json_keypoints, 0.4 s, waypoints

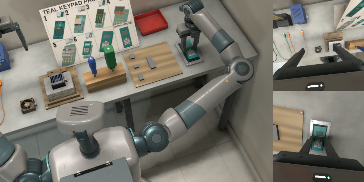R 505 -582 32, 0 0 -100, 0 -100 0, 50. L 580 213 263, 0 0 -100, 0 -100 0, 128. Base. Camera -477 -65 1286, 55 -13 -83, -31 -95 -6
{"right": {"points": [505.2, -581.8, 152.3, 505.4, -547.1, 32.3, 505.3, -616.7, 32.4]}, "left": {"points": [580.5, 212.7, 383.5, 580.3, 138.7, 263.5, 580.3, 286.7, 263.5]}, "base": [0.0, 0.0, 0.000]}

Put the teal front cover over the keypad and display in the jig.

{"right": {"points": [505.8, -582.6, 151.9, 505.8, -542.8, 31.9, 505.6, -622.4, 31.9]}, "left": {"points": [580.6, 212.5, 383.5, 580.5, 138.5, 263.5, 580.5, 286.5, 263.5]}, "base": [-0.2, 0.1, 0.000]}
